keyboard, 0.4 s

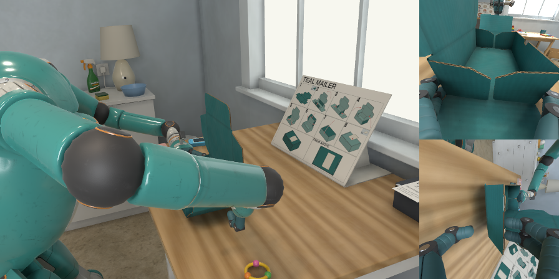R 10 426 724, -27 56 78, -19 -83 53, 47, tips 0 -32 130, 12 31 131, -12 31 131. L -96 502 1053, 35 38 -86, -92 -2 -38, 126, tips 0 89 136, 12 -82 141, -12 -80 142. Base. Camera 524, -2 34 94, 100 7 0

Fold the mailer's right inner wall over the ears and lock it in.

R> a12 f33 w19 i2 j1
